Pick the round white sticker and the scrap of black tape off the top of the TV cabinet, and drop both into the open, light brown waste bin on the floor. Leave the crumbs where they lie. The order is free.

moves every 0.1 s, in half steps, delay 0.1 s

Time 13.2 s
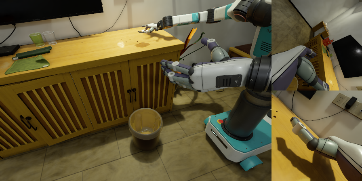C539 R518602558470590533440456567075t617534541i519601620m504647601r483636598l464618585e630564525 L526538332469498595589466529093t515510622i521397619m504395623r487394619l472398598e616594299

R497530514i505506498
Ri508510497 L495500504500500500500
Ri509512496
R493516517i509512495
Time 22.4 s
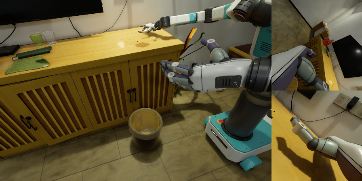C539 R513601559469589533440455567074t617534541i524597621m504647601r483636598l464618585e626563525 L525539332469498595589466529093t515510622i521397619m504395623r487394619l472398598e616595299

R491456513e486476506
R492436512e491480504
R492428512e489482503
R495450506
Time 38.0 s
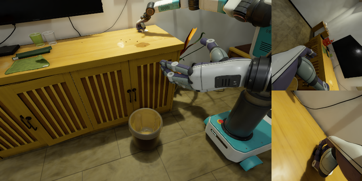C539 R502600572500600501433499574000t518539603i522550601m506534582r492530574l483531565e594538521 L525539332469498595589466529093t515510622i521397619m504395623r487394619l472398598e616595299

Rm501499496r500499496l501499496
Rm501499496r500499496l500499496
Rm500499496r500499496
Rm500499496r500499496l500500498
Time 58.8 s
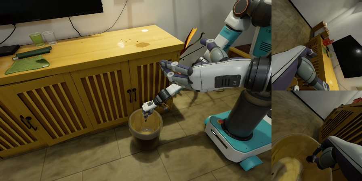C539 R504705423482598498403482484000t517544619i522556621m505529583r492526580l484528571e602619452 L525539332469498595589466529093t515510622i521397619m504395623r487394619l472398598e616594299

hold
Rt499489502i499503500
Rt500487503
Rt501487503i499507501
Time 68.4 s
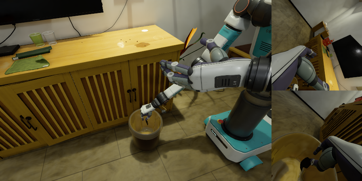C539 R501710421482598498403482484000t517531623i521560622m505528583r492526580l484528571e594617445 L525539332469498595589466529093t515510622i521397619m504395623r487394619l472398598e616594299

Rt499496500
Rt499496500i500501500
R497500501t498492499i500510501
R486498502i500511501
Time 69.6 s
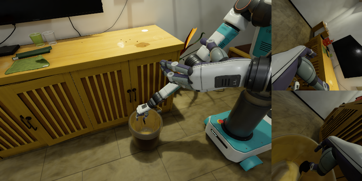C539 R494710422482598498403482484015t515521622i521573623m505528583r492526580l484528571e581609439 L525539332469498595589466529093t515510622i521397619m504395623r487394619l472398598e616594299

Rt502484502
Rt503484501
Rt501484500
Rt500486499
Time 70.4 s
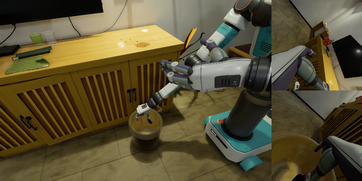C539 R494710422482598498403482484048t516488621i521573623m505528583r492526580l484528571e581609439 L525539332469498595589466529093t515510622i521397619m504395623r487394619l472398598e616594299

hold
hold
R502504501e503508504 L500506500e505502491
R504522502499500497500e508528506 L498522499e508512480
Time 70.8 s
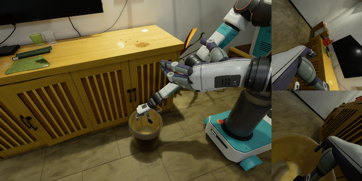C539 R494710422482598497403482484049t516487621i521573623m505528583r492526580l484528571e581609439 L525539332469498595589466529093t515510622i521397619m504395623r487394619l472398598e616594299

R504538502e514552512 L498536499501500498500e509526473
R500542500500500500500e520564513 L500540500e507532470
R496530500e520556510 L504528502e506526471
R494510499e512532506 L504510502499500502500e508508475
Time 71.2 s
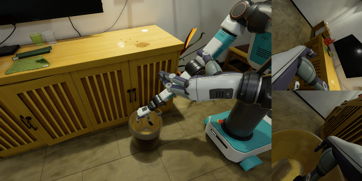C539 R495719422484599498403483484049t516487621i521573623m505528583r492526580l484528571e583618441 L525547332469498595589465529093t515510622i521397619m504395623r487394619l472398598e619599294

R496496500499500502500 L504498502e508496484
L504494500
hold
R501500498
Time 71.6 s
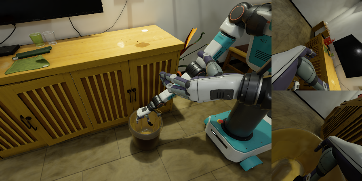C539 R494719422483598497403482484049t516487621i521573623m505528583r492526580l484528571e585623442 L525547333469498595589465529093t515510622i521397619m504395623r487394619l472398598e620600290

hold
R505502498501500498500
R515504497501500494500
R521504495502500492500
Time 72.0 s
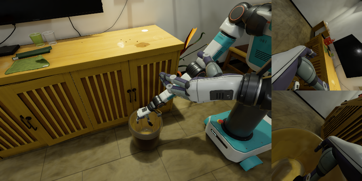C539 R495719421484599498403484484049t516487621i521573623m505528583r492526580l484528571e586623442 L525547332469498595589465529093t515510622i521397619m504395623r487394619l472398598e620600290

R523504494502500492500
R523504494502500492500
R522504496500502491500
R524504497501502494500
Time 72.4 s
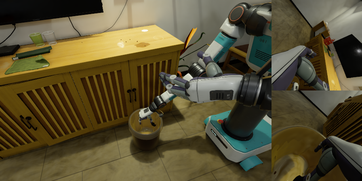C539 R500720420490600499402490484049t516487621i521573623m505528583r492526580l484528571e590625443 L525547332469498595589465529093t515510622i521397619m504395623r487394619l472398598e620600290

R524500497500500496500
R525498499
R523496503
R523496503
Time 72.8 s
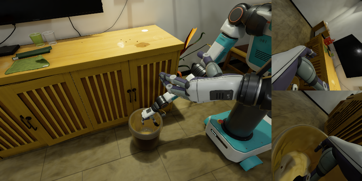C539 R506721420493600499401493484049t516487621i521573623m505528583r492526580l484528571e596627444 L525547332469498595589465529093t515510622i521397619m504395623r487394619l472398598e620600290

R521494504
R514494503
R506498501
hold
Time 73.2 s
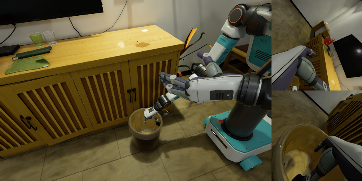C539 R509720421493600499401493484049t516487621i521573623m505528583r492526580l484528571e602629447 L525547332469498595589465529093t515510622i521397619m504395623r487394619l472398598e620600290

hold
R500498500
hold
hold
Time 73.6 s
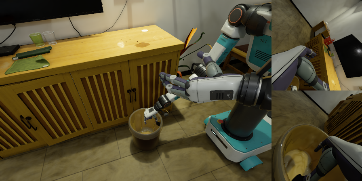C539 R509720421493600499401493484049t516487621i521573623m505528583r492526580l484528571e602629446 L525547332469498595589465529093t515510622i521397619m504395623r487394619l472398598e620600290

R502502496
R502504492
R501504489
R502506492
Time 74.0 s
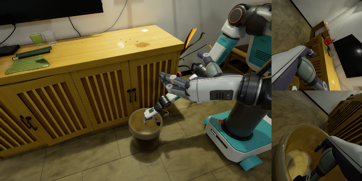C539 R510720420493600499402493484049t516487621i521573623m505528583r492526580l484528571e602629446 L525547332469498595589465529093t515510622i521397619m504395623r487394619l472398598e620600290

R504506493
R503504490
R503504490
R502504492
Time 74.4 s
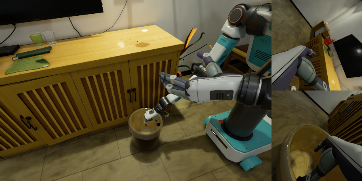C539 R510722417493600499401493484049t516487621i521573623m505528583r492526580l484528571e601629443 L525547332469499595589465529093t515510622i521397619m504395623r487394619l472398598e620600290

hold
hold
hold
R498498508
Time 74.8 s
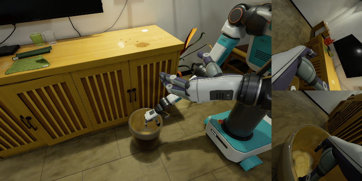C539 R510722417493600499401493484049t516487621i521573623m505528583r492526580l484528571e601629442 L525547332469499595589465529093t515510622i521397619m504395623r487394619l472398598e620600290

R496498516
R494498520
R493498521
R492496520
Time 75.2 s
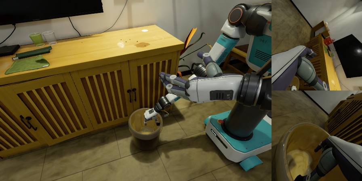C539 R509722420493600499402493484049t516487621i521573623m505528583r492526580l484528571e600629444 L525547332469498595589465529093t515510622i521397619m504395623r487394619l472398598e620600290

R491496518
R489498517
R489498517
R487496516
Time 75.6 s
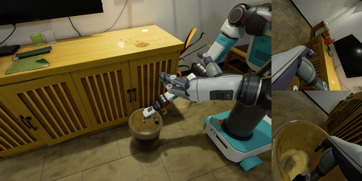C539 R507722424493600499401493484049t516487621i521573623m505528583r492526580l484528571e598628447 L525547332469498595589465529093t515510622i521397619m504395623r487394619l472398598e620600290

R485496515
R485498512
R485498512
R484498514
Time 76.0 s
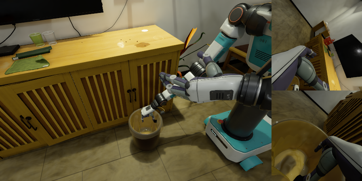C539 R504721427493600499401493484049t516487621i521573623m505528583r492526580l484528571e595627449 L525547332469498595589465529093t515510622i521397619m504395623r487394619l472398598e620600290

R482496513
R485496512
R487496511
R492498507
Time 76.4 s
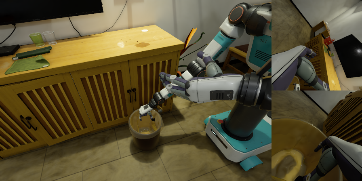C539 R500721430493600499402493484049t516487621i521573623m505528583r492526580l484528571e590625450 L525547332469499595589465529093t515510622i521397619m504395623r487394619l472398598e620600290

hold
R500498500
hold
hold
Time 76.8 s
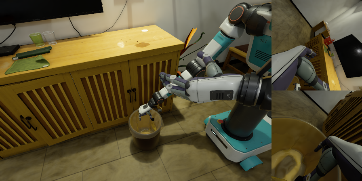C539 R499721431493600499401493484049t516487621i521573623m505528583r492526580l484528571e589624450 L525547332469498595589465529093t515510622i521397619m504395623r487394619l472398598e620600290

hold
hold
Rt499502501
Rt499512501
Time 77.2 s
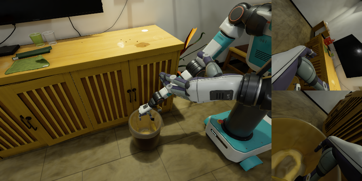C539 R500721431493600499401493484049t516487621i521573623m505528583r492526580l484528571e589624451 L525547332469498595589465529093t515510622i521397619m504395623r487394619l472398598e620600290

Rt497513502
Rt497518503
Rt499516502
Rt500514501
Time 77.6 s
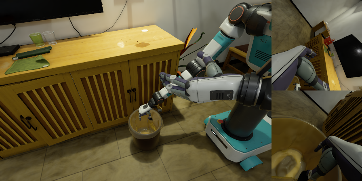C539 R500721431493600499401493484033t513503624i521573623m505528583r492526580l484528571e589624451 L525547332469498595589465529093t515510622i521397619m504395623r487394619l472398598e620600290

Rt501510500
Rt501509499
Rt502510498
hold
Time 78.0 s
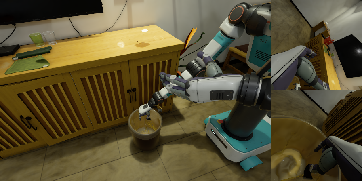C539 R500721431493600499401493484018t514518624i521573623m505528583r492526580l484528571e589624451 L525547332469498595589465529093t515510622i521397619m504395623r487394619l472398598e620600290

hold
hold
hold
hold
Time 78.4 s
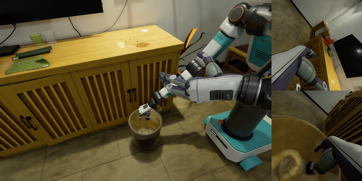C539 R500721431493600499401493484013t515523622i521573623m505528583r492526580l484528571e589624451 L525547332469498595589465529093t515510622i521397619m504395623r487394619l472398598e620600290

hold
hold
hold
hold
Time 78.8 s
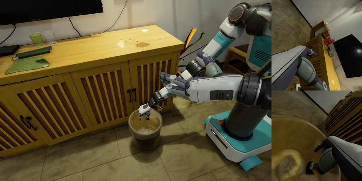C539 R500721431493600499401493484013t515523622i521573623m505528583r492526580l484528571e589624451 L525547332469498595589465529093t515510622i521397619m504395623r487394619l472398598e620600290

hold
hold
hold
hold
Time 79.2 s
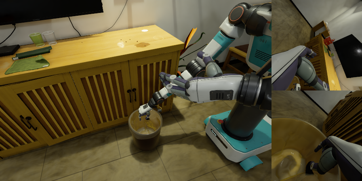C539 R500721431493600499401493484013t515523622i521573623m505528583r492526580l484528571e589624451 L525547332469498595589465529093t515510622i521397619m504395623r487394619l472398598e620600290

hold
hold
Re495496509
Re490494515
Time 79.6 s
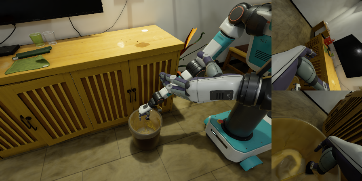C539 R500721431493600499401493484013t515523622i521573623m505528583r492526580l484528571e589624451 L525547332469498595589465529093t515510622i521397619m504395623r487394619l472398598e620600290

Re488492519
Re488492519
Re487492516
Re486490513
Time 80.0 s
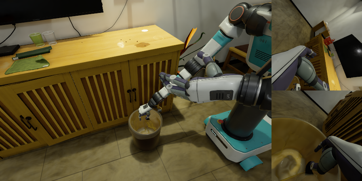C539 R500721431493600499401493484013t515523622i521573623m505528583r492526580l484528571e586622454 L525547332469498595589465529093t515510622i521397619m504395623r487394619l472398598e620600290

R497500496
R496502487
R493502478
R489500478
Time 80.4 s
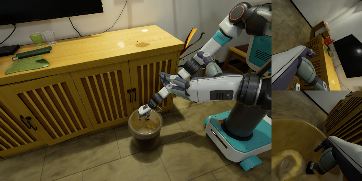C539 R499721429493600499401493484013t515523622i521573623m505528583r492526580l484528571e584621454 L525547332469499595589465529093t515510622i521397619m504395623r487394619l472398598e620600290

R490502479
R490502479
R492504480
R491502478
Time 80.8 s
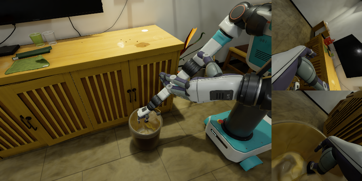C539 R497722424493600499402493484013t515523622i521573623m505528583r492526580l484528571e580619447 L525547332469499595589465529093t515510622i521397619m504395623r487394619l472398598e620600290

R493502478
R492500480
R495498484
R497498492
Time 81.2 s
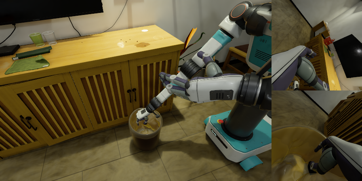C539 R495722420493600499401493484013t515523622i521573623m505528583r492526580l484528571e575616437 L525547332469499595589465529093t515510622i521397619m504395623r487394619l472398598e620600290

Re496496495
Re496496495
Re498498499
Re502500501
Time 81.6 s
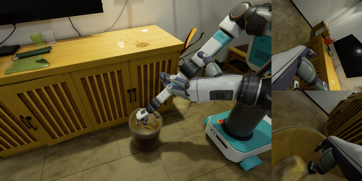C539 R495722419493600499402493484013t515523622i521573623m505528583r492526580l484528571e573614435 L525547332469498595589465529093t515510622i521397619m504395623r487394619l472398598e620600290

hold
hold
hold
hold
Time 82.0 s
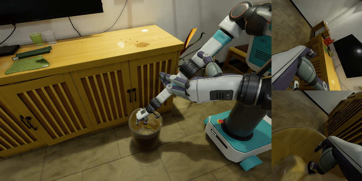C539 R495722419493600499401493484013t515523622i521573623m505528583r492526580l484528571e573614435 L525547332469499595589465529093t515510622i521397619m504395623r487394619l472398598e620600290

Rt500502500i500499500
Rt500517500i501493500
Rt502525496i501492500
Rt503523494i501491499
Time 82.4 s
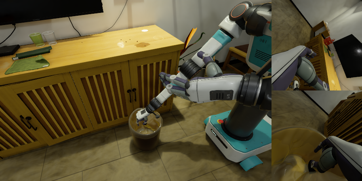C539 R495722419493600499401493484002t515532623i522569623m505528583r492526580l484528571e573614435 L525547332469499595589465529093t515510622i521397619m504395623r487394619l472398598e620600290

Rt502515495i500488498
Ri499488498
Rt499505498i499489497
Ri499489496
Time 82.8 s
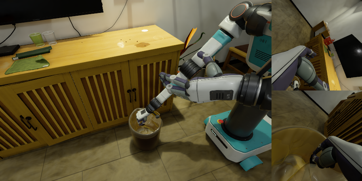C539 R495722419493600499401493484000t518546619i522559622m505529583r492526580l484528571e573614435 L525547332469499595589465529093t515510622i521397619m504395623r487394619l472398598e620600290

Ri499491497
Ri499490497
Ri499491497
hold
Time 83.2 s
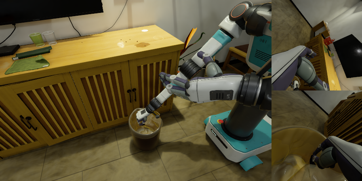C539 R495722419493600499401493484000t518545620i521557621m505529583r492526580l484528571e573614435 L525547332469498595589465529093t515510622i521397619m504395623r487394619l472398598e620600290

hold
hold
hold
Rt506506498
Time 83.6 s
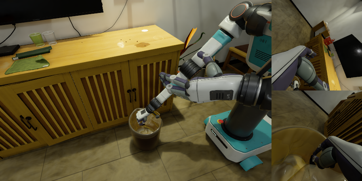C539 R495722419493600499401493484000t518544620i521557621m505529583r492526580l484528571e573614435 L525547332469498595589465529093t515510622i521397619m504395623r487394619l472398598e620600290

Rt513505497
hold
Rt512506497
Rt510506497
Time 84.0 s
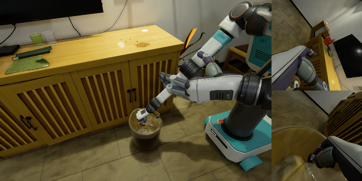C539 R495722419493600499401493484000t529544619i521554620m505528583r492526580l484528571e573614435 L525547332469498595589465529093t515510622i521397619m504395623r487394619l472398598e620600290

Rt508504497
Rt507503498
Rt506501498
Rt506501498
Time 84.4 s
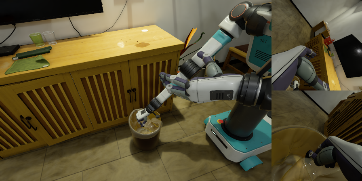C539 R495722419493600499401493484000t539549616i521549618m505528583r492526580l484528571e573614435 L525547332469498595589465529093t515510622i521397619m504395623r487394619l472398598e620600290

Rt506500498
Rt506500498
Rt505500499
hold
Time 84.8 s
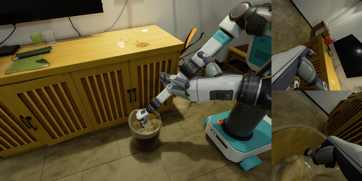C539 R495722419493600499401493484000t546549614i521549618m505528583r492526580l484528571e573614435 L525547332469498595589465529093t515510622i521397619m504395623r487394619l472398598e620600290

Rt502500500
hold
hold
hold
